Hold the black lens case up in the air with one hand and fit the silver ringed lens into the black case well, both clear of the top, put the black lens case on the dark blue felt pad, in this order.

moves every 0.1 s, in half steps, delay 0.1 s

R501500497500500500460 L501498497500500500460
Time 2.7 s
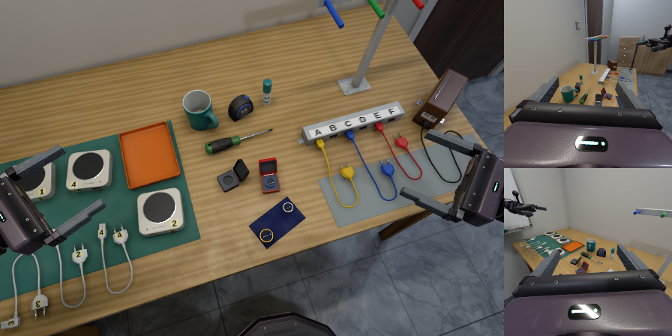C565 R572623313414507551550491586110e639644207 L432620304574507567566512426110e409616182

R495508498498500496460 L507508501498500501460
R487520500495500494460 L516522506496500502460
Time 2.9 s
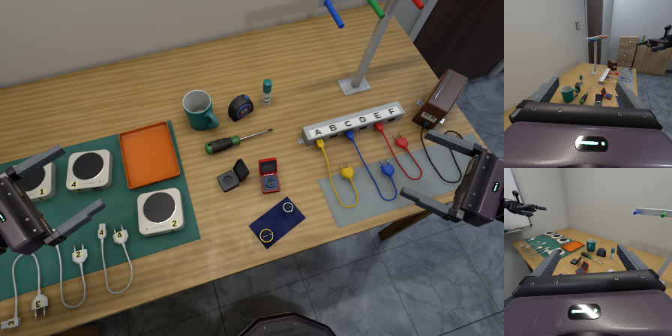C565 R571624313414508551550491586110e639644207 L432620304574507567566512426110e409616182

R470540501491500486500 L528546513495500503500
R453562503485500478460 L539570521490500503500
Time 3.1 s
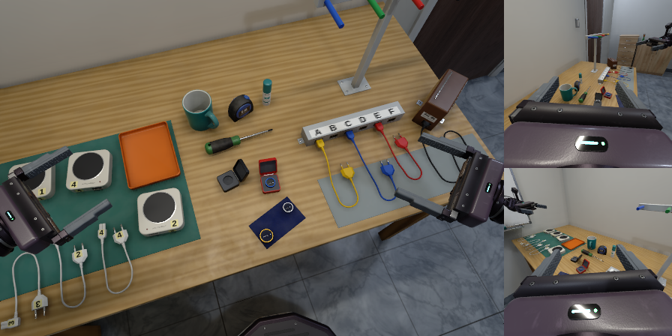C565 R569627313415512551550491586099e639644207 L434624306574509567566511426105e409616183

R442578503483500473460 L549586528487500504468
R440584504479500470464 L552590530485500505500
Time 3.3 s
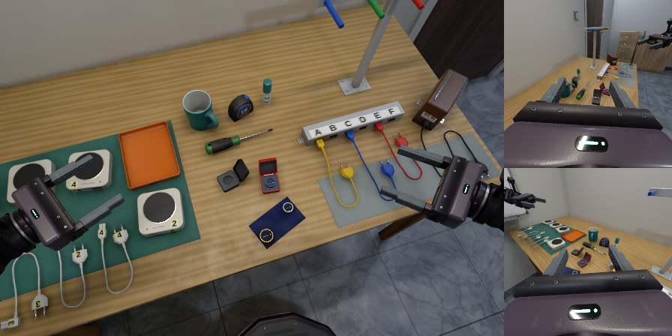C565 R563634313416523549549492587071e641642210 L439633308574513566566509425076e408615185

R441586502479500470500e509492565 L555590531486500507500e503522543
R441584502481500469500e497500572 L558588532484500508500e512538548
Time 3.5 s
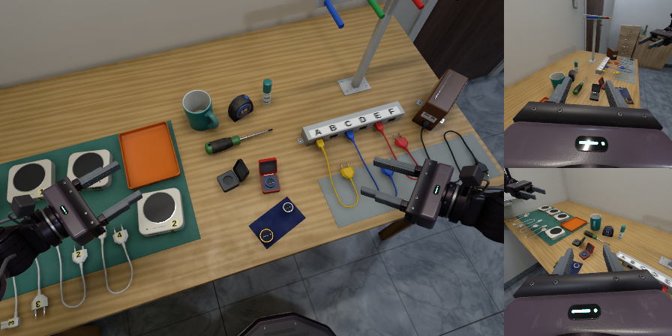C565 R556644314419536547548493588049e643641216 L445643312574518565565506424066e408616188

R438584501479500470500e483508581 L559586532482500509500
R441584502479500470500e469514584 L560582533482504513500
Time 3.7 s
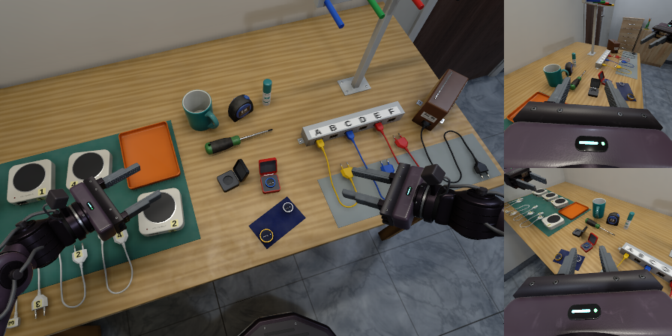C565 R549653315424548544547494588041e643641223 L451653316573524564565503424066e409620194

R440584500479500470500e452522585 L562576532483508519500
R440582500479500470500e438524583 L560570529481512525500
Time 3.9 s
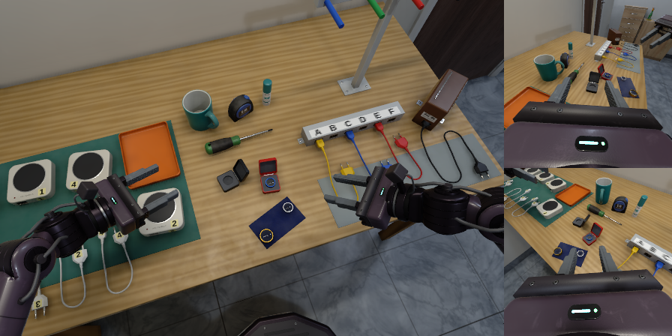C565 R542663315430560539547496588041e640642232 L458662320573532560563501422066e411624200

R443580501481500469500e429524578 L559566527481514529500
R445576500482498471500e422518573 L558558528481516529500
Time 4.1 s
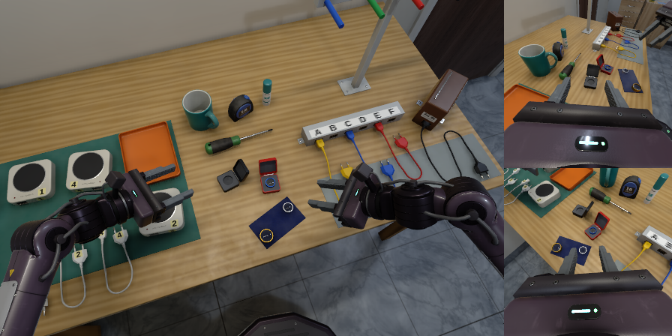C565 R536672315438570534546498589041e633645241 L464670323572543554559501419066e413627208

R454562497484498476500 L557552526481516529500
R468540498490500485500 L554544525481516529500
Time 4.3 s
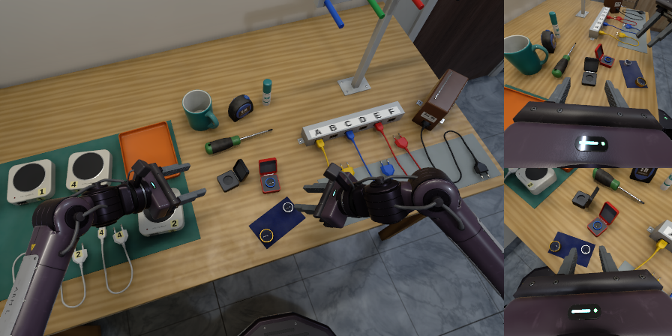C565 R529681316445579529545499589041e625647248 L470676327570555546554501416066e416628218

R486522498494500492500 L545534521485512525500
L531520514491508518500
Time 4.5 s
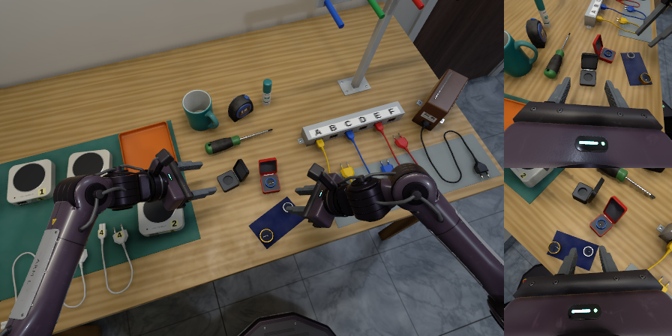C565 R526685316449582526545500589041e619648252 L476681330567564537549500413066e419628228

R501498497 L518510505494504510500
L506502499497502504500
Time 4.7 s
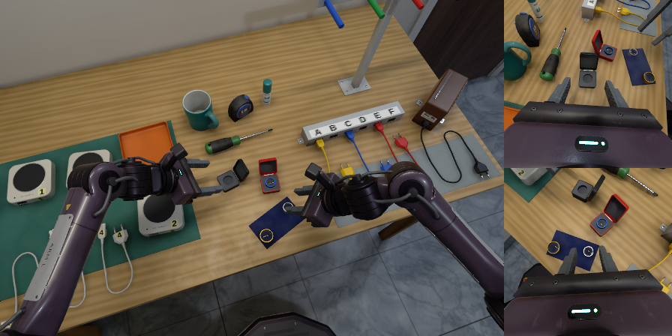C565 R526685316450583525545500589041e618648254 L479683331564570533546500411066e423627235

L501500497
hold
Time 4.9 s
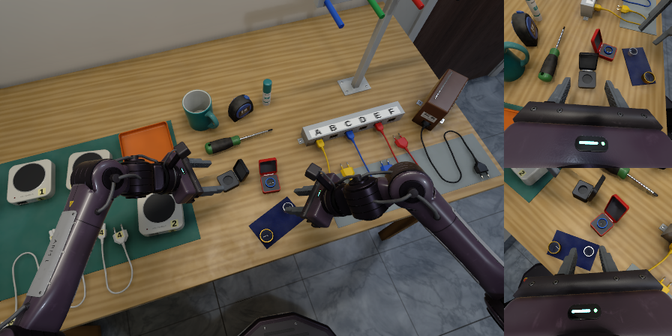C565 R526685316450583525545500589041e618648254 L479684331563570533546500411066e423627235

hold
hold
L503496496
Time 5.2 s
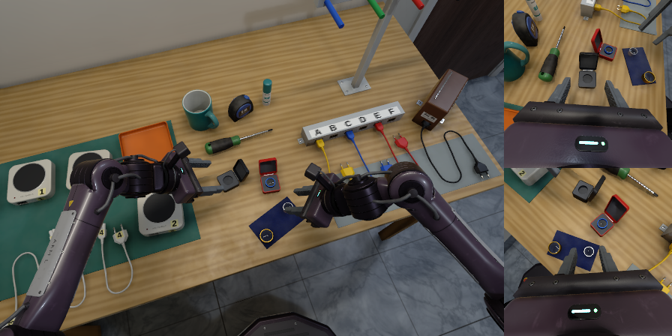C565 R526685316450583525545500589041e618648254 L479684331564570533546500411066e423627235

R503498496
L503496496
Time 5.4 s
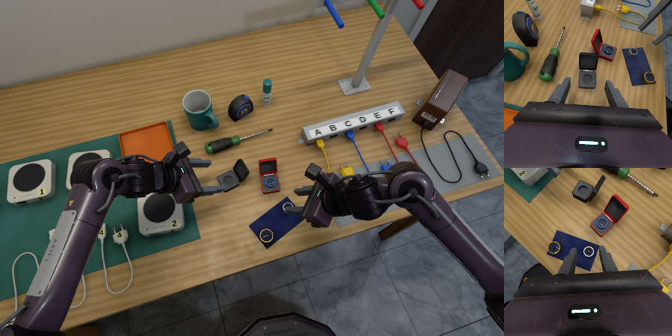C565 R526685316450582525545500589041e618648254 L479684331564570533546500411066e423627235

hold
L501498497
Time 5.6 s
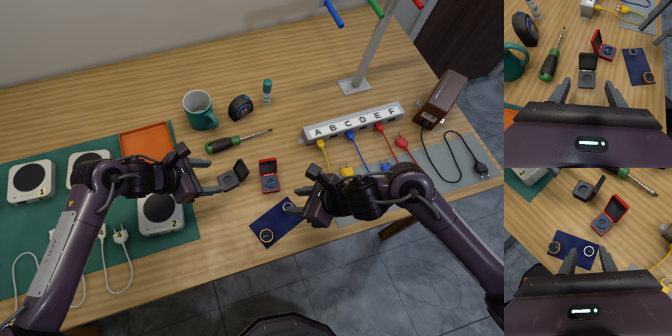C565 R526685315450582526545500589041e618648253 L479683331564570533546500411066e423627235

hold
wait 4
R500508500 L504508500
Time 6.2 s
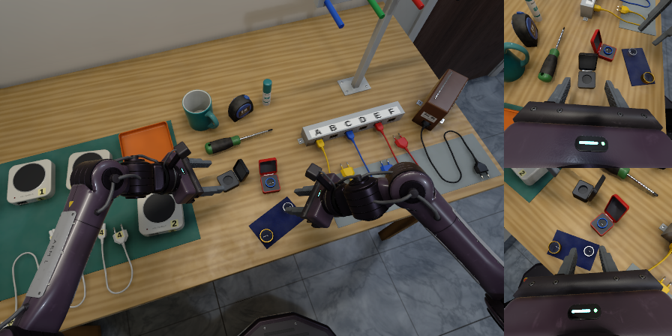C565 R526685316450582525545500589041e618648253 L479683331564570533546500411066e423627235

R496520502 L508520503500498500500
R492528502 L515538504500496500500
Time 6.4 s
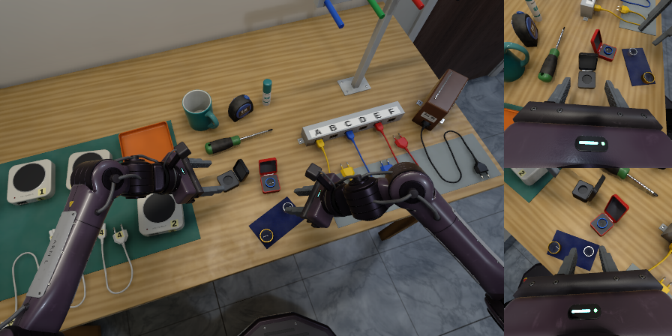C565 R526686316450582526545500589041e618648253 L479684331564570533546500411066e423627235

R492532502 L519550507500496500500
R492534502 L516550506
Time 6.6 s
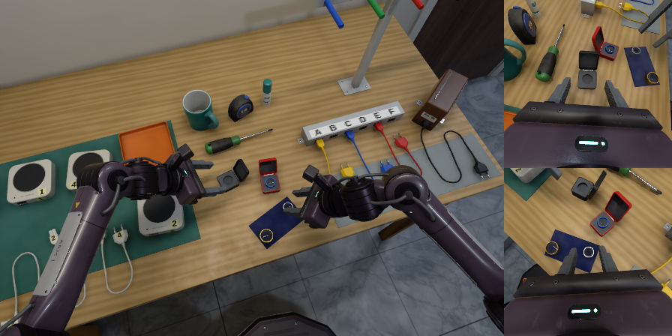C565 R525689316450583525545500589041e618649253 L481688332563570534547500412066e425629236

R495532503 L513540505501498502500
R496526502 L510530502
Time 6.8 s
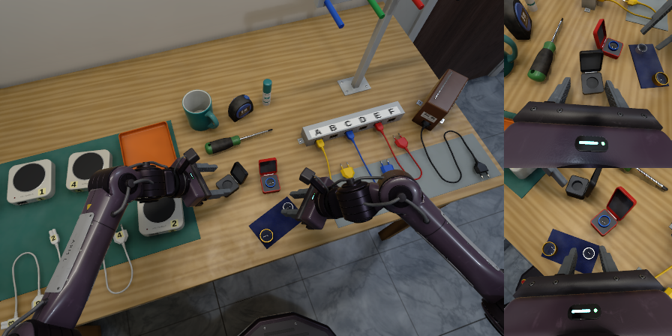C565 R524693317450583525545500589041e617650252 L482694333563570534548500412066e427631237

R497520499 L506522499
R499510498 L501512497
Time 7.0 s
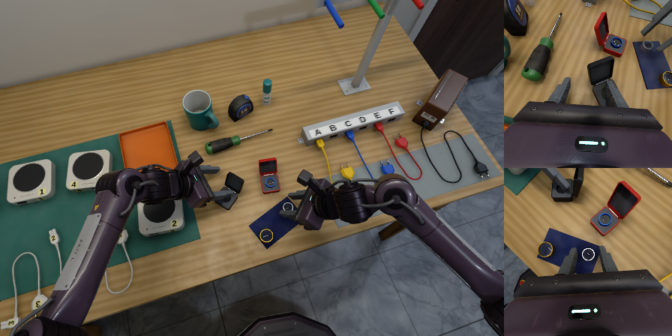C565 R524696317450583525545500589041e617650251 L484698333562570534548500412066e428632237

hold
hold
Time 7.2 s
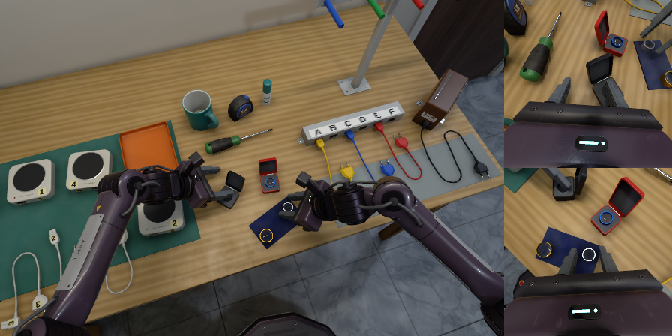C565 R524697317450582526545500589041e617650251 L484698333563570535548500412066e429632238

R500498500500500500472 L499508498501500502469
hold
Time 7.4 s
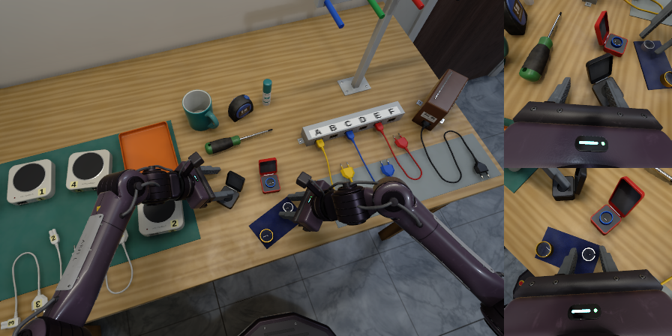C565 R524698317450582525545500589041e617650251 L484698334563570535548500413066e429632238

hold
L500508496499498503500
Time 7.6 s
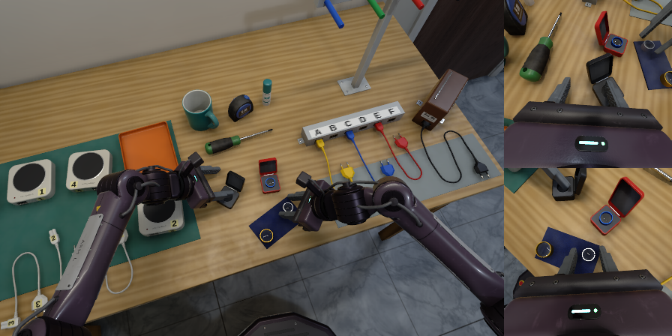C565 R524697317450582525545500589041e617650251 L484698334563569535548500412066e429632238

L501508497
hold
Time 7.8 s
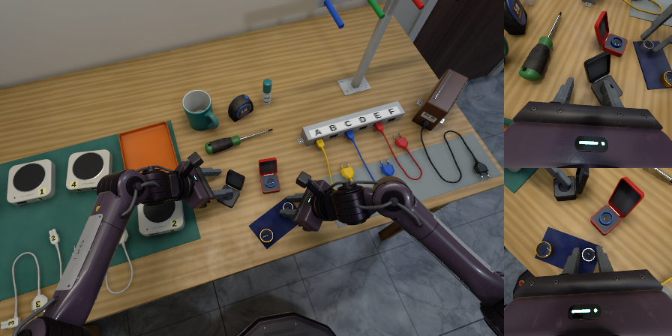C565 R524697317450582526545500589025e617650251 L484698333563569535549499413047e429632238

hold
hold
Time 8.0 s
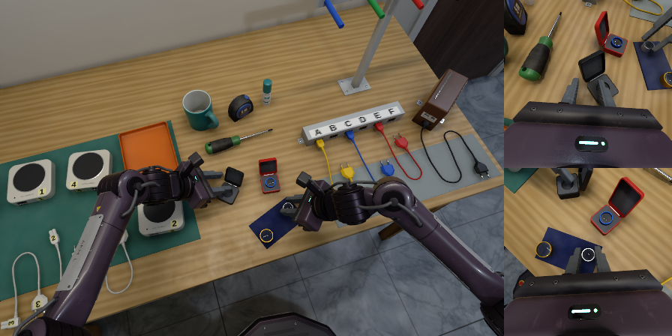C565 R524697317450582526545500589025e617650251 L484698333563570535549500413035e429632238

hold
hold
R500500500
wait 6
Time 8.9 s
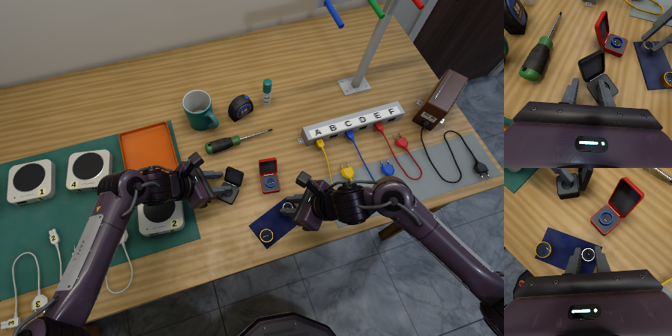C565 R523697317450582525545500589025e617650251 L484698333563570535549500413035e429632238

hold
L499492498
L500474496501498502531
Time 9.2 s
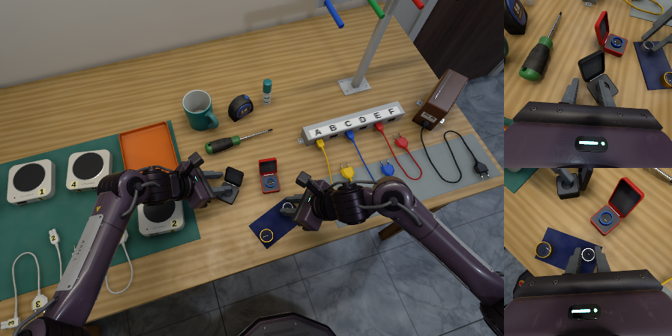C565 R523697317450582525545500589025e617650251 L484698334563570535549500413035e429632238

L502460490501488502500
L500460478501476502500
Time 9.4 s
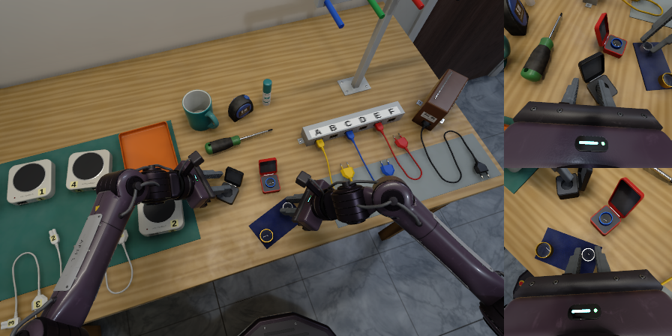C565 R523697317449582525545500589025e617650251 L484696333562570535549500413035e428632237

L500466471500468500500e476516441
L499474470500464500500
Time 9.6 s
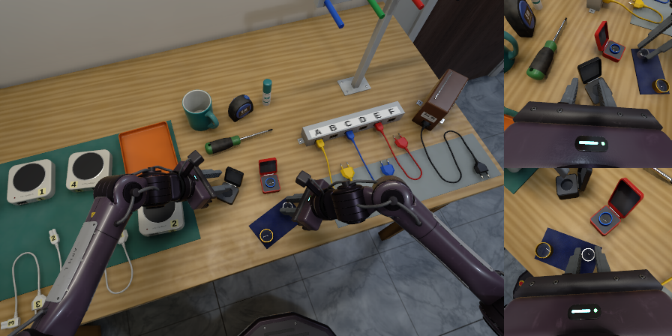C565 R523697317449582525545500589025e617650251 L484692331558570540557500418044e424632231

L501478469500462500500
L501480469500462500500
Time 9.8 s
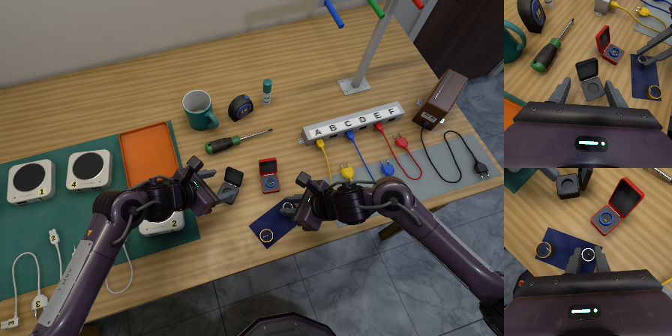C565 R523697317450582525545500589025e617650251 L483689328552571548568500426066e422634224

L501482469500462500500
L499482470500464500500
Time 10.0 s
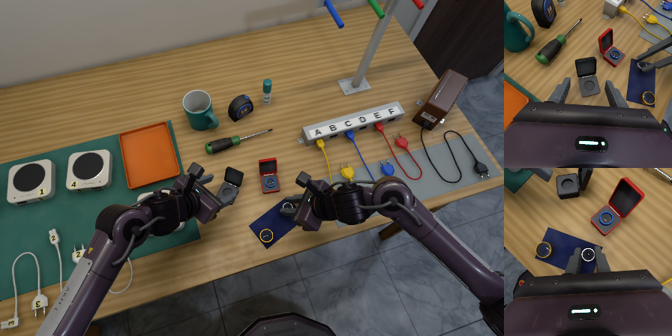C565 R523697317450583525545500589025e617650251 L483687325545571555578500437066e420634219

L500484476500474500500
L499490485500484500500
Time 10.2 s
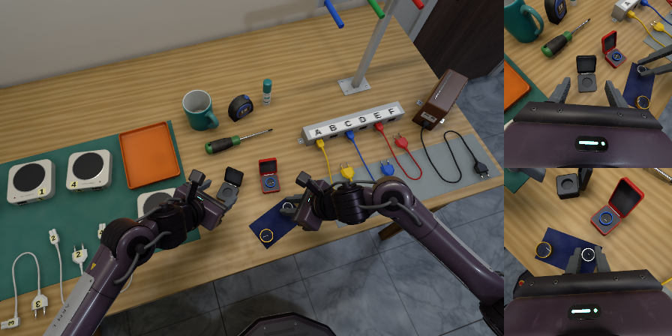C565 R523697317450582525545500589025e617650251 L483685321537571561586500449066e419634214

L501494493500492500500
hold
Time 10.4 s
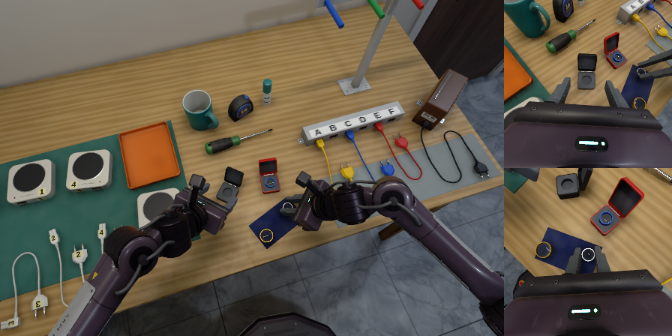C565 R523697317450583525545500589025e617650251 L483684320533571563589500454066e418634212

hold
hold
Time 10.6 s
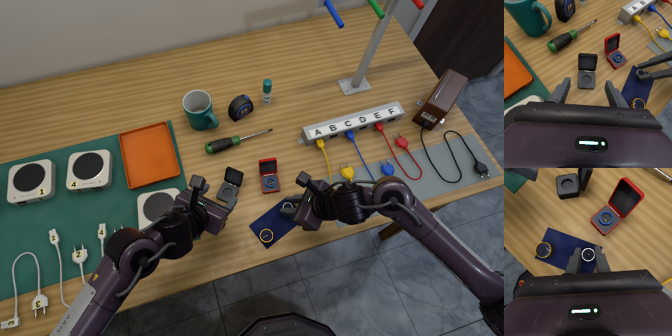C565 R523697317450582525545500589025e617650251 L483683320532571563589500455066e418634212

hold
hold
L501500497
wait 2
L502500499
hold
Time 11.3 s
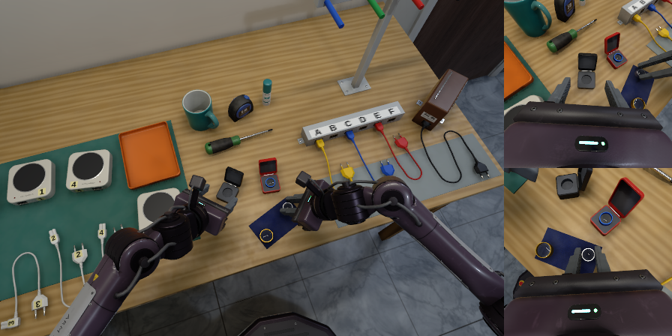C565 R523697317450582525545500589025e617650251 L483684319532571563589500455066e418634212

hold
hold
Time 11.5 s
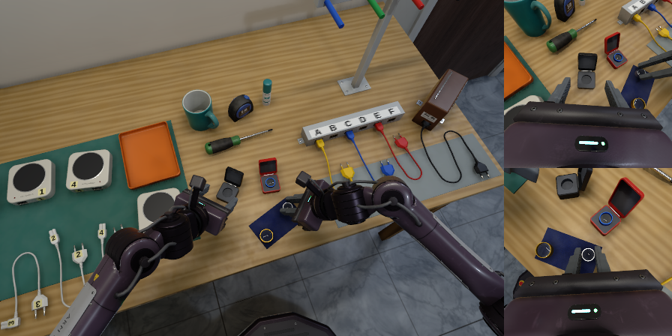C565 R523697317450582525545500589025e617650251 L483684320532571563589500455066e418634212

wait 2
L501508502
L502520504500498500500
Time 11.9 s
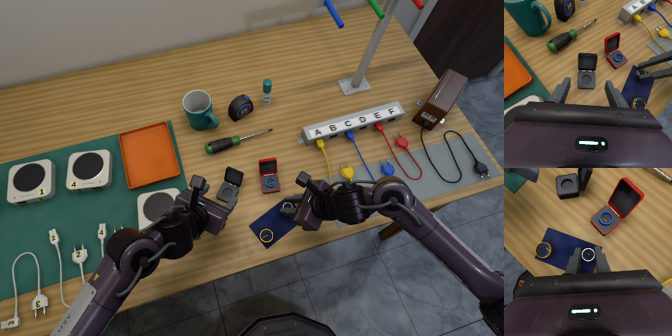C565 R523697317450582525545500589025e617650251 L483684320532571563589500455066e418634212

L506536508500496500500
L508550512501496502500
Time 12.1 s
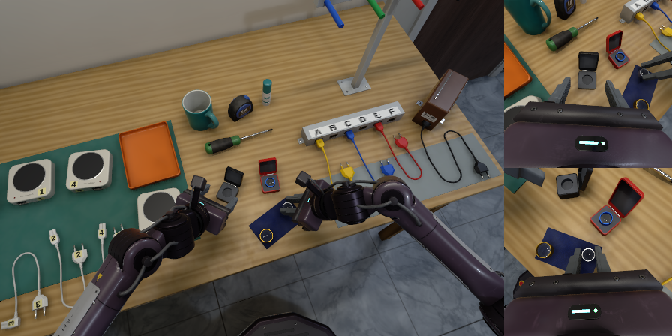C565 R523697317450582525545500589025e617650251 L483687321531571563590500456066e419635212

L505548511501496502500
L505540506500496500500
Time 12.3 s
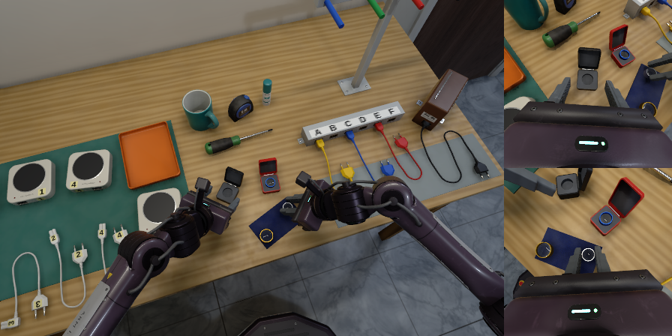C565 R523697317450582525545500589025e617650251 L484693322530571564590500457066e421637213

L504528505
L503520501
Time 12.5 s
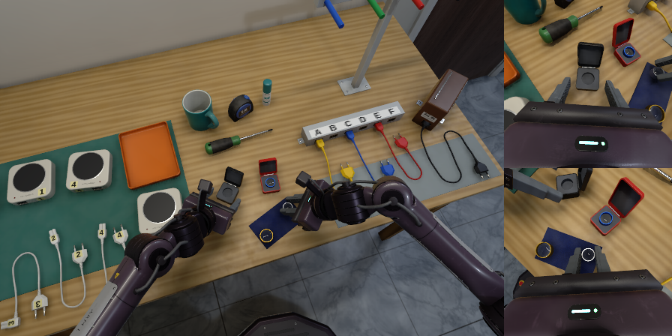C565 R523697317450582525545500589025e617650251 L485697323529571564591500459066e423639213

L500510500
hold
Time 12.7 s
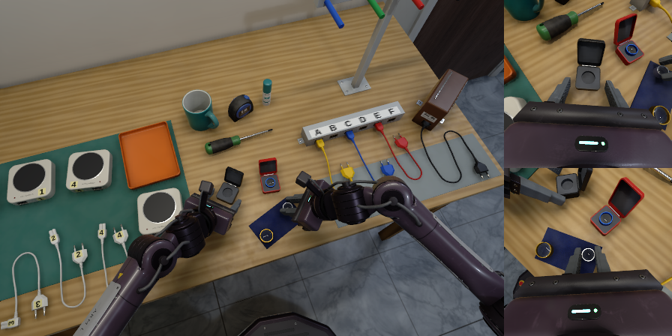C565 R523697317450582525545500589025e617650251 L485699323529571564591500459066e424640214

hold
L502498499500500500469
hold
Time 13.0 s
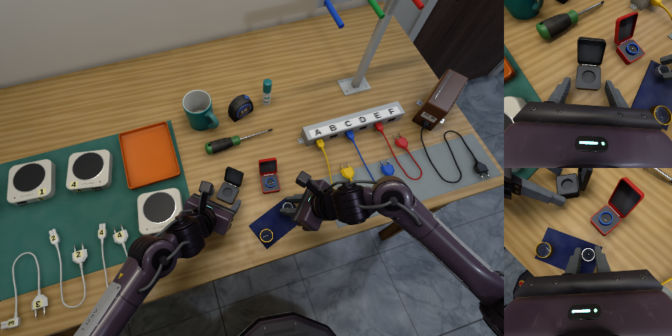C565 R523697317450582525545500589025e617650251 L484699323529571564591500459066e424640214

hold
L501498497
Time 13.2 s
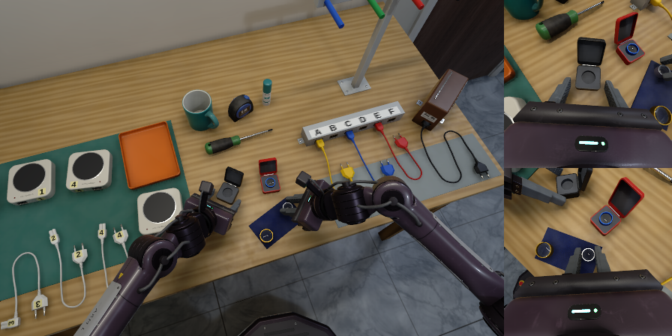C565 R523697317450582525545500589025e617650251 L485699323529571564591500459057e424640214

hold
hold
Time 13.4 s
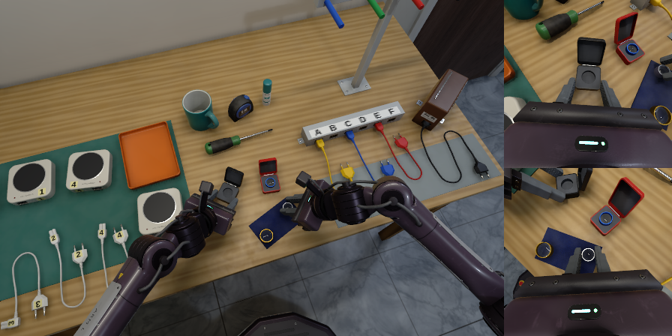C565 R523697317450582525545500589025e617650251 L485699323529571564591500459048e424640214

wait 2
R499484498499500498500
R498464496499498498500 L502496499
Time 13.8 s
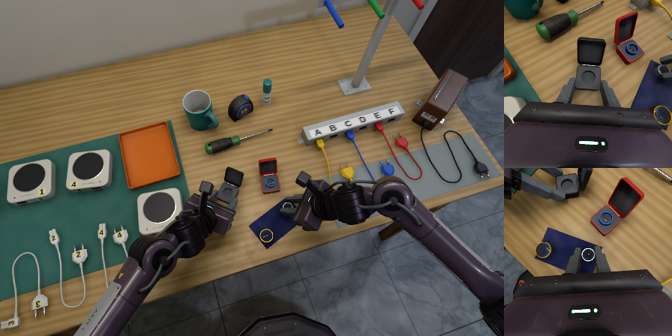C565 R523697317450582525545500589025e617650251 L485699323529571564591500459047e424640214

R497436495496496497500e482490526 L504482498
R497414493496494495500e482474551 L508462494502504499500
